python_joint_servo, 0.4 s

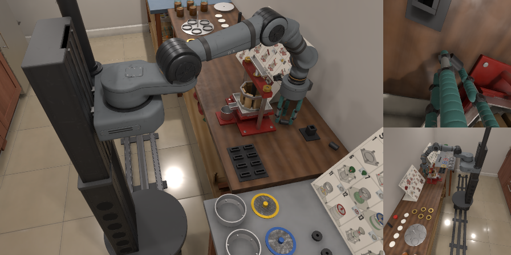R joints 7 -18 74 64 -13 49 24, 675 65 817, 0 0 -100, -44 -90 0, 49. Torso joints 840. Base. Camera 108 -682 1648, 15 68 -72, 98 -22 -1
arm.servo_j([0.128, -0.313, 1.294, 1.112, -0.227, 0.860, 0.421])
arm.gripper.move(0.049)
torso.move(0.840)
base.move(0.000, 0.000, 0.000)

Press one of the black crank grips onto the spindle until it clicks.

arm.servo_j([0.132, -0.317, 1.268, 1.131, -0.230, 0.869, 0.419])
arm.gripper.move(0.052)
